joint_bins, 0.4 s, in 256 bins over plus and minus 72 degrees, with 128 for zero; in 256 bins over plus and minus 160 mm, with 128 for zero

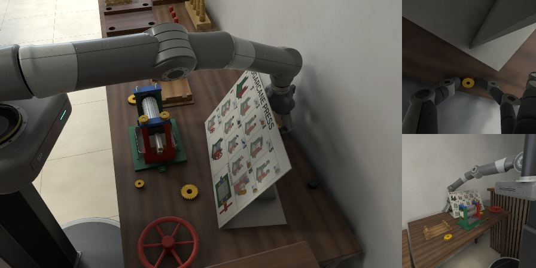R joints -23 87 28 36 -48 64 -105, 722 412 25, 8 10 -99, -61 79 3, 37, tips 0 -31 175, 30 125 157, 0 29 178, -30 123 158. Torso joints 884. Base. Camera 532 -427 845, -6 68 -73, 100 9 0

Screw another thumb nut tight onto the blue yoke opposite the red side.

128 129 128 127 128 128 128 47 128 132 128 128 128 128 128 124 129 128 128 128 128 128 128 128
